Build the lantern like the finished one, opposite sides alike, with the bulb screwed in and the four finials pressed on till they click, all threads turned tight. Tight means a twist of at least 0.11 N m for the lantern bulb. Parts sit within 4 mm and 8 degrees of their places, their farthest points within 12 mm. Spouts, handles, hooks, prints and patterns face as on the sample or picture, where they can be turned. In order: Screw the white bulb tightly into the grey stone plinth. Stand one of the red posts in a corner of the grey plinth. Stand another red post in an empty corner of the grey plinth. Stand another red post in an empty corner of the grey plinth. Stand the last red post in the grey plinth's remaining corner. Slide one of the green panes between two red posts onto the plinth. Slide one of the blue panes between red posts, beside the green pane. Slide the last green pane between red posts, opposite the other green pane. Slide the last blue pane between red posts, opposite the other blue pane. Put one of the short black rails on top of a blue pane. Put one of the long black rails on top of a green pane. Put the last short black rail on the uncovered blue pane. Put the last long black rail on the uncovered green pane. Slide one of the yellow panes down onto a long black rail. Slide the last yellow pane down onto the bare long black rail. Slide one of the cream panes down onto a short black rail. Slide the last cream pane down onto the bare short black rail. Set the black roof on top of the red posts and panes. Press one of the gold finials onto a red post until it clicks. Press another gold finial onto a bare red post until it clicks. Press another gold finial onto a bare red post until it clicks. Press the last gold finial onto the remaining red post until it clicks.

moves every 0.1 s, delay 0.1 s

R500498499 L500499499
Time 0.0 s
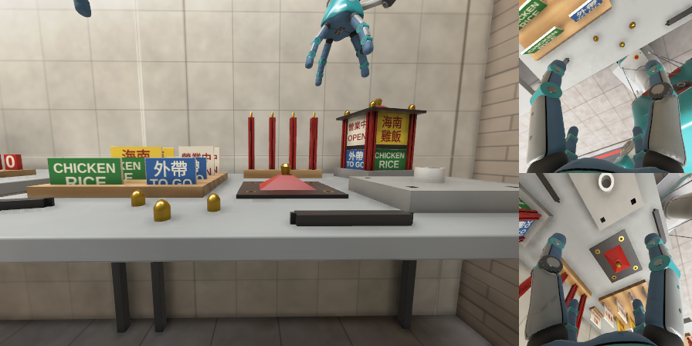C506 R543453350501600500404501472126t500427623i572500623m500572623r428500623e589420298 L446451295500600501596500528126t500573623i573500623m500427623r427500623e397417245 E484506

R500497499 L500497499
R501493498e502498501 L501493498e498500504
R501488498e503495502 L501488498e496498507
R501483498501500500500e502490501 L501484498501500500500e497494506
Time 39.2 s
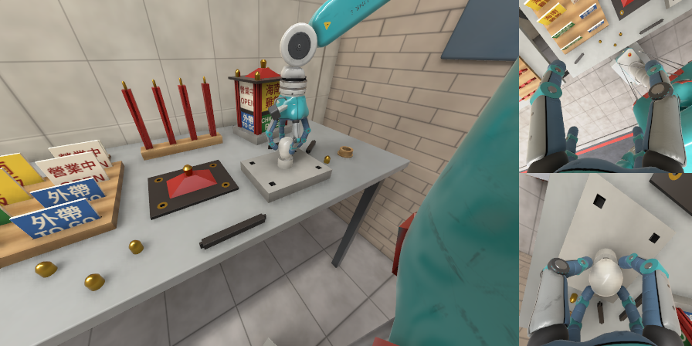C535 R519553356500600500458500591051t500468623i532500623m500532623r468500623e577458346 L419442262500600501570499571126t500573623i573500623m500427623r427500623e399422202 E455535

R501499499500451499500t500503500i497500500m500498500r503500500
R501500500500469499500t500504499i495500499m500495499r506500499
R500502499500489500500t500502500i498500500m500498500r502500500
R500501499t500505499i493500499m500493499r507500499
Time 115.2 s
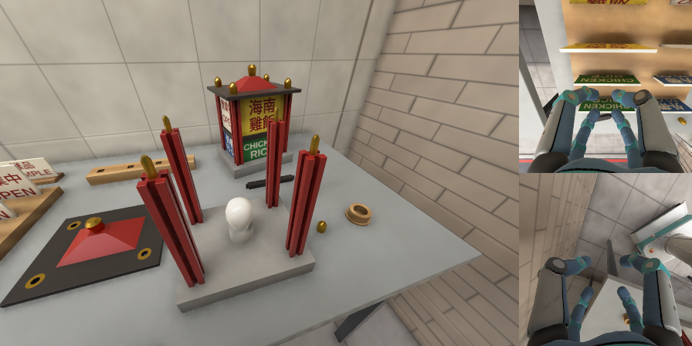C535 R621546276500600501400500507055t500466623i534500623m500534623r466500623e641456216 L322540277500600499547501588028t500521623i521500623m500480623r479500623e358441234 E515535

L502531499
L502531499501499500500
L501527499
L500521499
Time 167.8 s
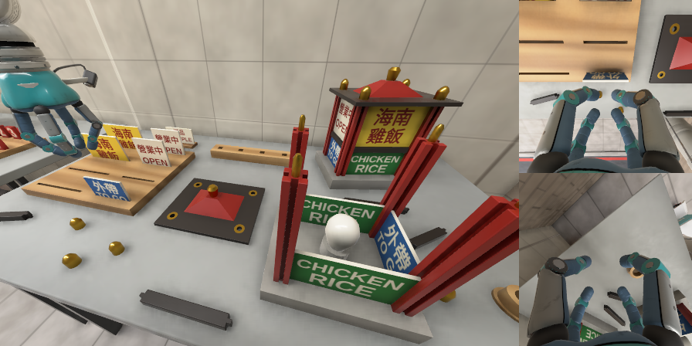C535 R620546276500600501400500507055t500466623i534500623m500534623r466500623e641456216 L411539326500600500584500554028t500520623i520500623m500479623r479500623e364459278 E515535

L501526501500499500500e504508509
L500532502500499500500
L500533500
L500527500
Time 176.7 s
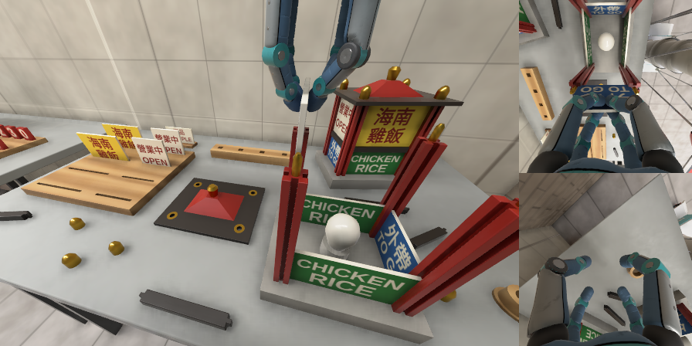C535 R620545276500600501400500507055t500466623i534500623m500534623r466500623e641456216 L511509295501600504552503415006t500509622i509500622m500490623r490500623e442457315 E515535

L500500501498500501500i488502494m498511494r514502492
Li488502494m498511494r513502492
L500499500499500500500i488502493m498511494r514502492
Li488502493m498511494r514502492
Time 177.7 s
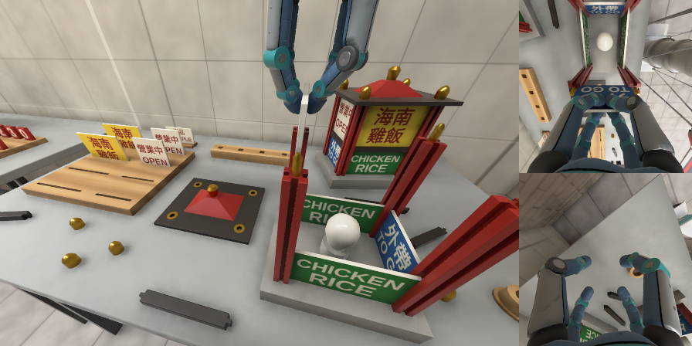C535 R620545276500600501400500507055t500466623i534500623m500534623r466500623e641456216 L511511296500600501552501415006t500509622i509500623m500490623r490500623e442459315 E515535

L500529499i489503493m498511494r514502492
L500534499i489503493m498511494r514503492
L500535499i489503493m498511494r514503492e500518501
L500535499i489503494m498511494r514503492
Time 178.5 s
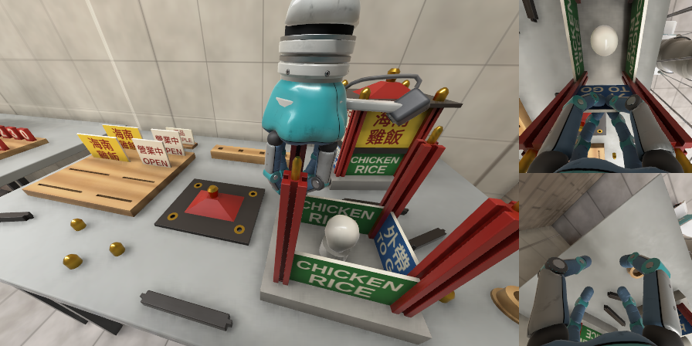C535 R620546276500600501400500507055t500466623i534500623m500534623r466500623e641456216 L511541296499600501552501415006t500509622i509500622m500490622r490500623e443476315 E515535

L499526499i489503494m498510494r514503492
L499520499i489503494m498510495r513503493
L500515499i489503494m498510495r514503492
L500509499i489503494m498510495r514503492
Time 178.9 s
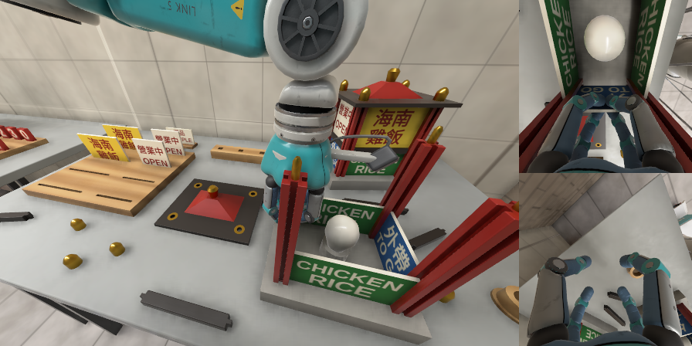C535 R620546276500600501400500507055t500466623i534500623m500534623r466500623e641456216 L511553296500600501553501415006t500509622i509500622m500490622r490500623e444482315 E515535

Li489503494m498510495r513503493
Li489503494m498510495r513503493
Li489503494m498510495r513503493
Li489503494m498511495r513503493
Lt500496498i494501497m499505497r507501496
Lt500499500i499500500m500500499r501500500
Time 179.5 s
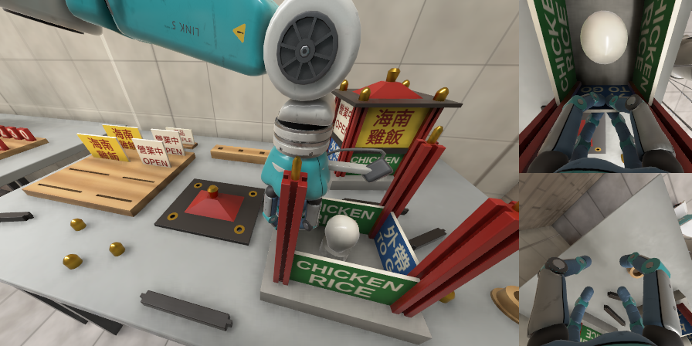C535 R620546276500600501400500507055t500466623i534500623m500534623r466500623e641456216 L511554296500600501553501415006t500509622i510500623m500490623r490500623e444483315 E515535

L500499500t500502500i501500500m500498500r499500500
Lt500503500i503500500m500497500r498500500
Lt500504499i504500499m500497500r496500499
Lt500507500i507500500m500493500r493500500
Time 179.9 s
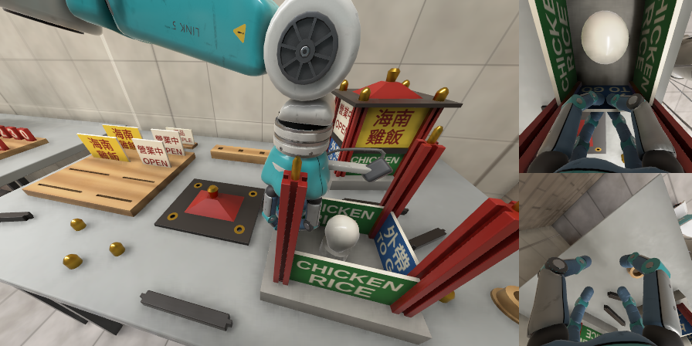C535 R620546276500600501400500507055t500466623i534500623m500534623r466500623e641456216 L511554296500600501553501415011t500512623i512500623m500487623r488500623e444483315 E515535

Lt500506500i507500500m500494500r493500499
Lm500496500r495500500
Li502500500r498500500
hold
L499494499
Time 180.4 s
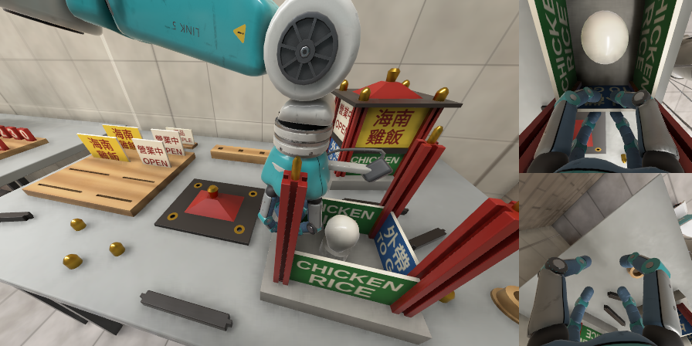C535 R620546276500600501400500507055t500466623i534500623m500534623r466500623e641456216 L511554296500600501553501415023t500518623i518500623m500482623r481500623e444483315 E515535

L499486499
L500473500
L500460500
L500450500
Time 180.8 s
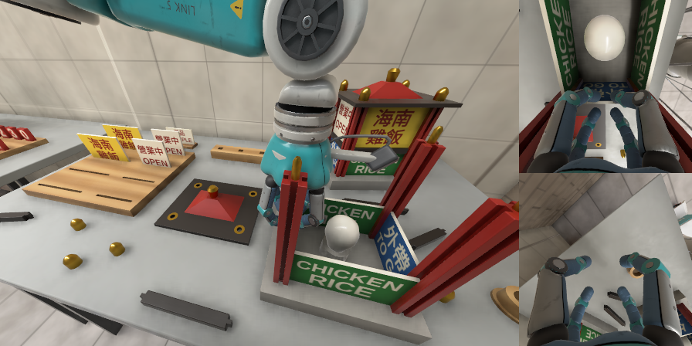C535 R620546276500600501400500507055t500466623i534500623m500534623r466500623e641456216 L511546296500600501553501415024t500518623i518500623m500481623r481500623e443477315 E515535

L499445499
L498443499500500501500
L497443499
L492449500500498500500t500509500i509500500m500491500r492500500
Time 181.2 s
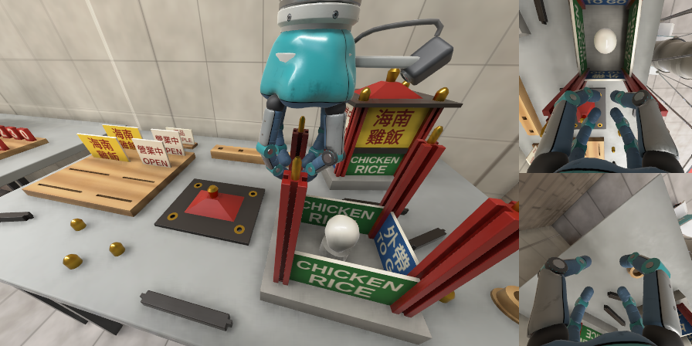C535 R620546276500600501400500507055t500466623i534500623m500534623r466500623e641456216 L511523296500600501553501415024t500518623i518500623m500481623r481500623e441463316 E515535

L485460501500495500500
L472478502500490501500
L459500503500485500500r496500500
L450515503500482500500
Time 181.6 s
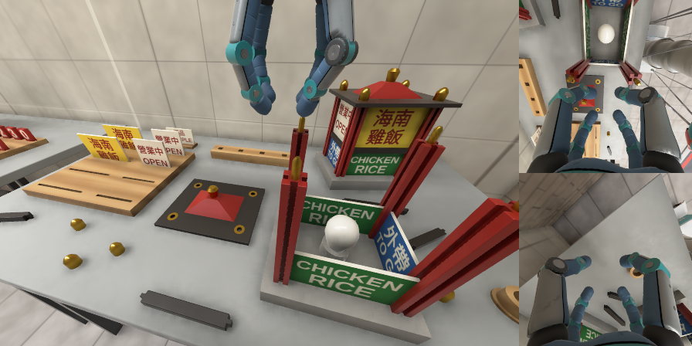C535 R620546276500600501400500507055t500466623i534500623m500534623r466500623e641456216 L502510297500600501562501421040t500527623i526500623m500474623r474500623e429457316 E515535

L447519503499481500500
L448519502499481500500e446505490
L448519502500481501500
L448518503500481501500
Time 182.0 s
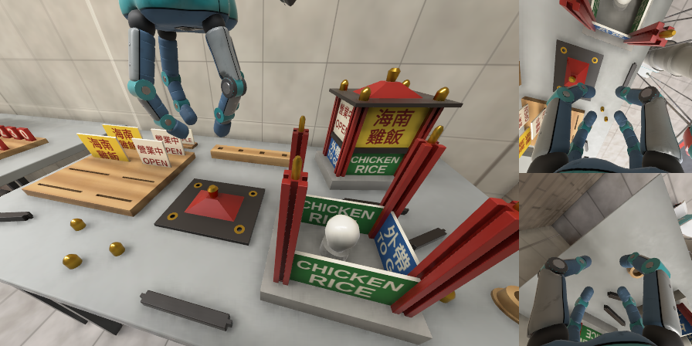C535 R620546276500600501400500507055t500466623i534500623m500534623r466500623e641456216 L482516298500600500579500439041t500527623i527500623m500473623r473500623e412459314 E515535

L448518503500481500500
L448519503500481500500
L449518503500481500500
L449518503500482500500
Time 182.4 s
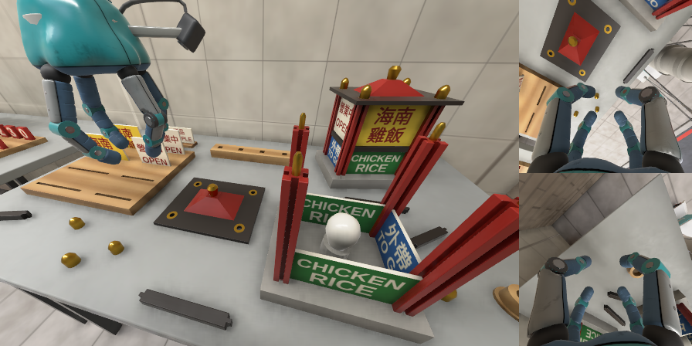C535 R620545276500600501400500507055t500466623i534500623m500534623r466500623e641456216 L457526300500600500594500467041t500527623i527500623m500473623r473500623e382461299 E515535

L449518503500482500500
L449518503500481500500
L449518503500481500500
L449519504500481500500
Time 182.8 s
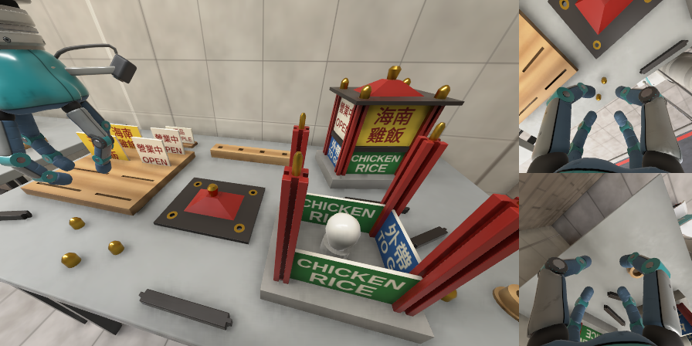C535 R620545276500600501400500507055t500466623i534500623m500534623r466500623e641456216 L437533301500600500600500491041t500527623i527500623m500473623r473500623e369459285 E515535

L449519504500481500500
L449518504500481500500
L449518504500481500500
L448519504500482500500
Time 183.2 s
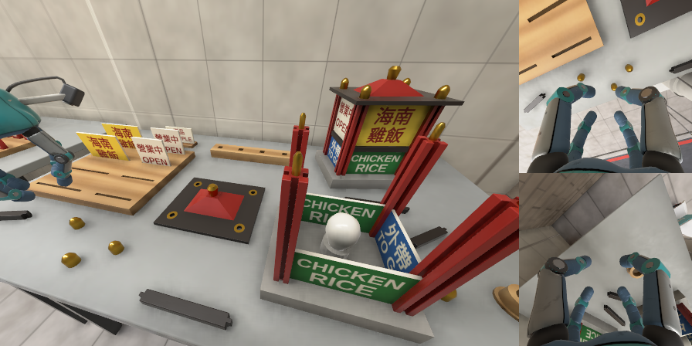C535 R620545276500600501400500507055t500466623i534500623m500534623r466500623e641456216 L411543303500600500597500523041t500527623i527500623m500473623r473500623e359452265 E515535

L448519505500481500500
L448519505500481500500
L448519504500481500500
L448518504500481501500
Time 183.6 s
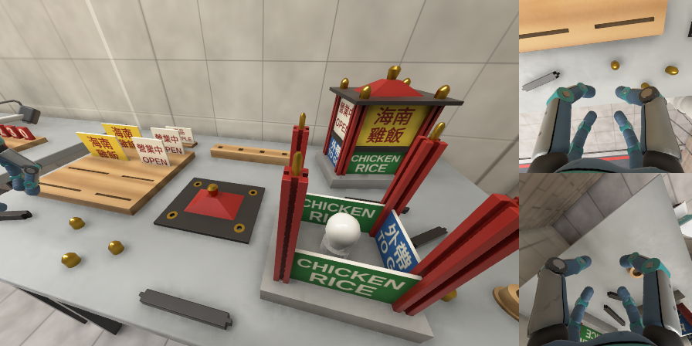C535 R620545276500600501400500507055t500466623i534500623m500534623r466500623e641456216 L388552305500600500587500549041t500527623i527500623m500473623r473500623e358450259 E515535

L448518504500481501500
L452518504500482500500
L458516503500483500500
L467512502500487500500
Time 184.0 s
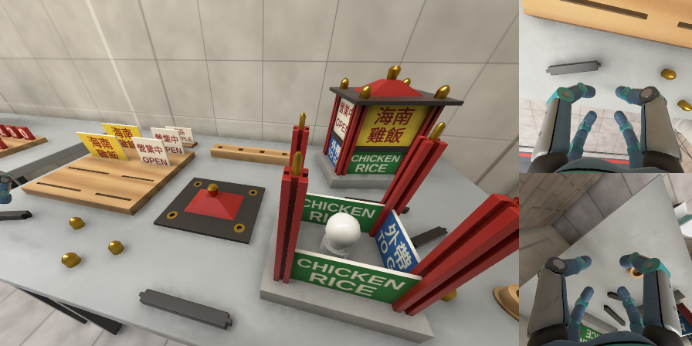C535 R620545276500600501400500507055t500466623i534500623m500534623r466500623e641456216 L367560306500600500570500571041t500527623i527500623m500473623r473500623e357452259 E515535

L478509502500493500500
L487505501500497501500
hold
L499499499
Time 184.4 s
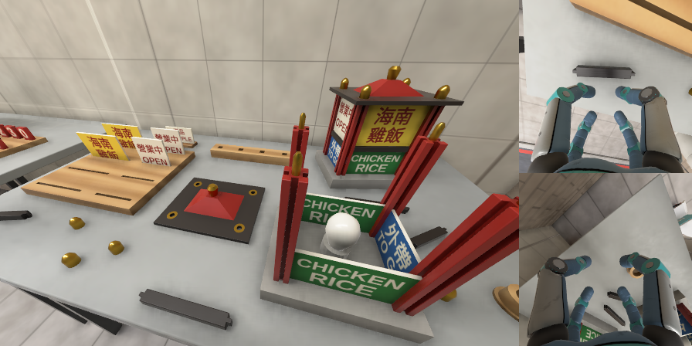C535 R620545276500600501400500507055t500466623i534500623m500534623r466500623e641456216 L358563307500600500563500578041t500527623i527500623m500473623r473500623e357454261 E515535

hold
L500499500
L500501504500501500500
L500505510500502500500
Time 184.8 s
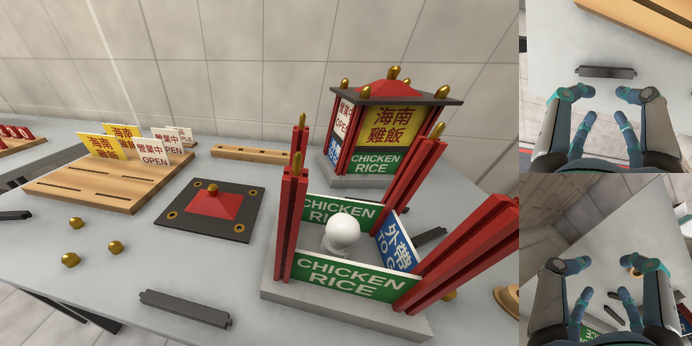C535 R620545276500600501400500507055t500466623i534500623m500534623r466500623e641456216 L358564307500600500563501577041t500527623i527500623m500473623r473500623e357454261 E515535

L499510516500503499500e502513515
L498515520501503500500e504516520
L498518517501503500500
L499518507
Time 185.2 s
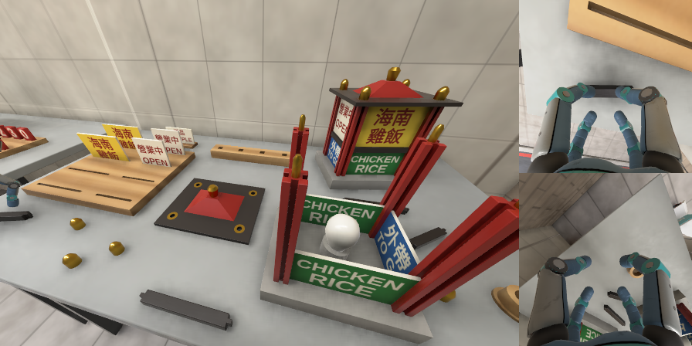C535 R620546276500600501400500507055t500466623i534500623m500534623r466500623e641456216 L357570315500600500567500575041t500527623i527500623m500473623r473500623e359461268 E515535

L499513500
L500505499
hold
hold
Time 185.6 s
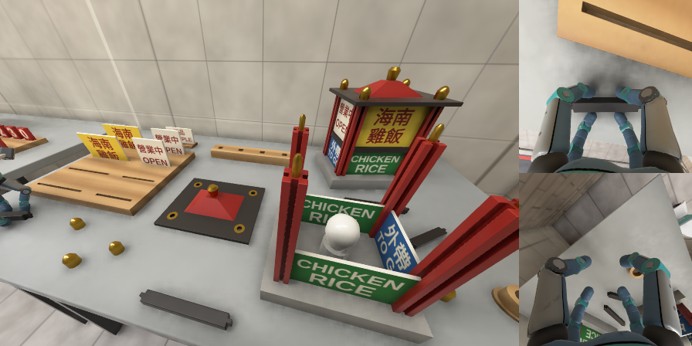C535 R620546276500600501400500507055t500466623i534500623m500534623r466500623e641456216 L357574315500600500567500574041t500527623i527500623m500473623r473500623e359464270 E515535

Lt500496500i496500500m500504500r505500500
hold
hold
Lt500496500i496500500m500504500r505500500
Lt500496500i496500500m500504500r505500500
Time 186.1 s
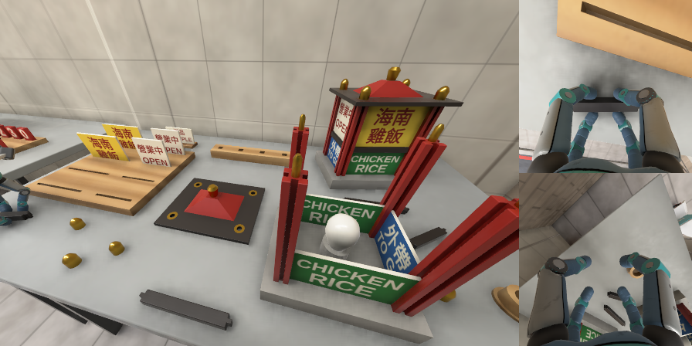C535 R620546276500600501400500507055t500466623i534500623m500534623r466500623e641456216 L357574315500600500567500574034t500523623i524500623m500476623r477500623e359464270 E515535

Li496500500r505500500
Lt500496500i496500500m500504500r505500500
Lt500496500i496500500m500504500r503500500
Lt500501500i496500500m500504500r500500499
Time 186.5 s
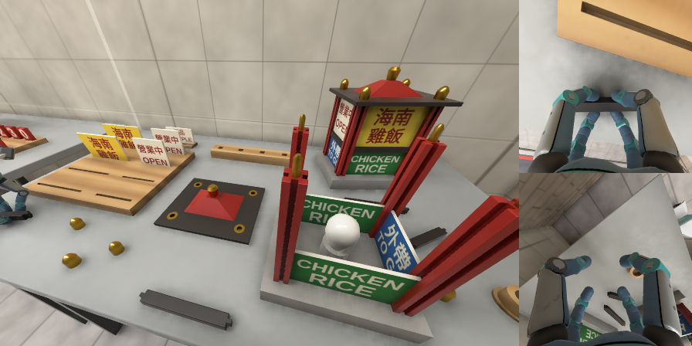C535 R620546276500600501400500507055t500466623i534500623m500534623r466500623e641456216 L357574315500600500567500574025t500519623i520500623m500480623r481500624e359464270 E515535

Lt500499499i498500499m500501499r503500498
Lt500495498i494500497m500506497r509500496
Lt500491496i490500495m500510495r514500494
Lt500491496i488500494m500512495r514500494
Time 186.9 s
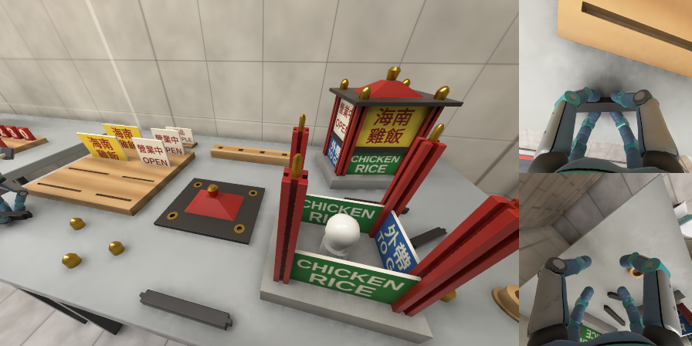C535 R620546276500600501400500507055t500466623i534500623m500534623r466500623e641456216 L357574315500600500567500574023t500518623i518500622m500482622r483500623e359464270 E515535

hold
hold
L500491500
L503483499
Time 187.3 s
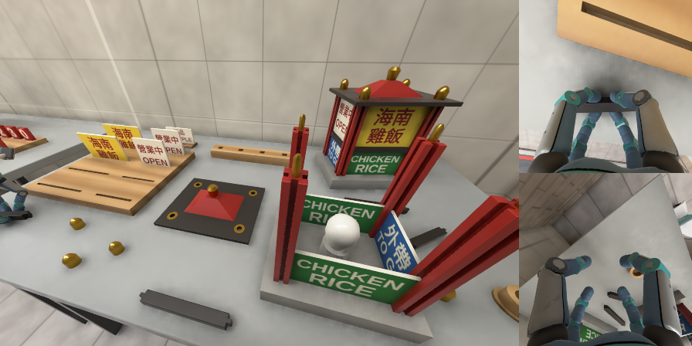C535 R620546276500600501400500507055t500466623i534500623m500534623r466500623e641456216 L357573315500600500567500574022t500518622i518500622m500483622r483500622e359463269 E515535

L516477497
L530476496500502500500
L533479496500508500500
L530484496500515500500
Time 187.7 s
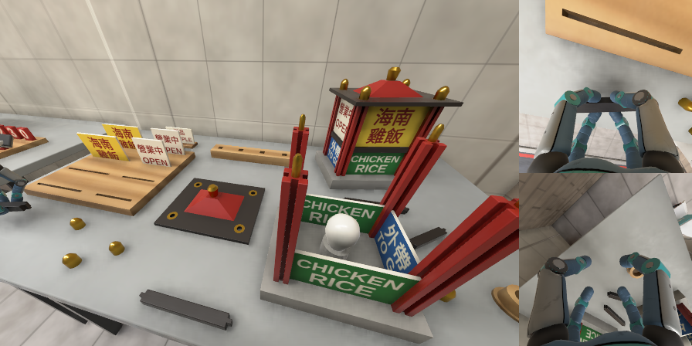C535 R620546276500600501400500507055t500466623i534500623m500534623r466500623e641456216 L367564314500600500571500571022t500518622i518500622m500483622r483500622e358457266 E515535

L532484495500518500500
L539482494500518499500
L545480493500518500500
L548479493500518500500
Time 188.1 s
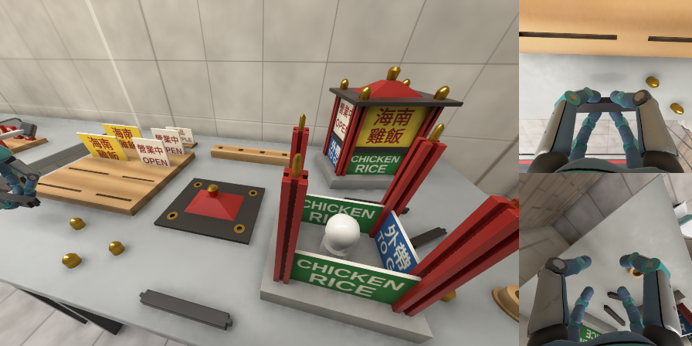C535 R620546276500600501400500507055t500466623i534500623m500534623r466500623e641456216 L381558312500600500585500553022t500518622i518500622m500483622r483500622e358455265 E515535

L548479493500517500500
L548479493500517499500
L549479492500517499500
L549479492499517500500i489501495r512501495
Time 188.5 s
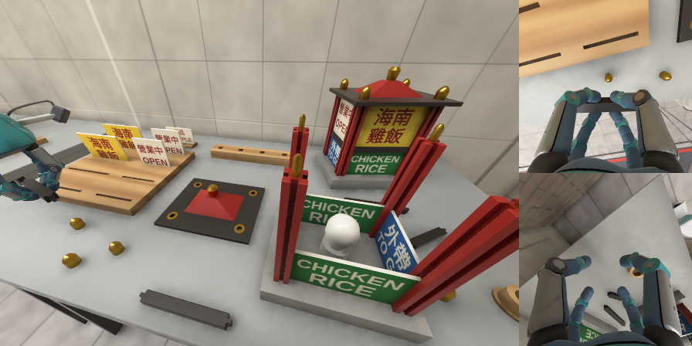C535 R620546276500600501400500507055t500466623i534500623m500534623r466500623e641456216 L402549309500600500596500529022t500518622i518500622m500483622r483500622e359454267 E515535

L548478493500517500500
L548478493500517500500i489501495r512501494e513505527
L548479493500517500500i489501495r512501494
L548479493500517500500i489501495r512501494
